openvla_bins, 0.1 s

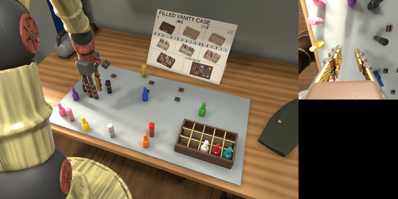R -229 -37 997, 2 70 72, 36 -67 64, 36. Base. Camera 820, -1 -69 -72

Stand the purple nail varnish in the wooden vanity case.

112 122 134 128 128 128 70 128 128 128
